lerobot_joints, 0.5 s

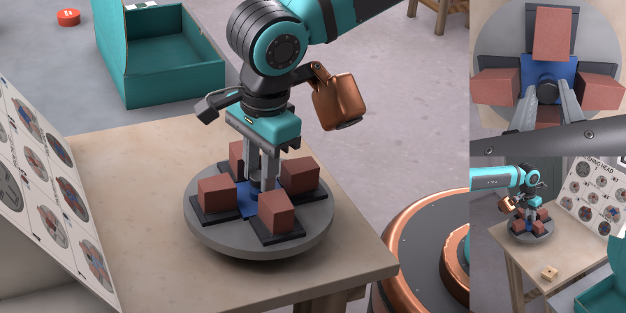R joints 11 0 108 0 72 168, 631 -112 88, 1 -1 -100, 1 -100 1, 28. Camera 1159 538 725, -48 -65 -58, -81 59 1
{"j1.pos": 11.0, "j2.pos": -0.5, "j3.pos": 107.9, "j4.pos": -0.3, "j5.pos": 72.0, "j6.pos": 168.4, "grip.pos": 26}

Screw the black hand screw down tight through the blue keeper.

{"j1.pos": 11.0, "j2.pos": -0.5, "j3.pos": 108.0, "j4.pos": -0.2, "j5.pos": 71.9, "j6.pos": 157.2, "grip.pos": 38}
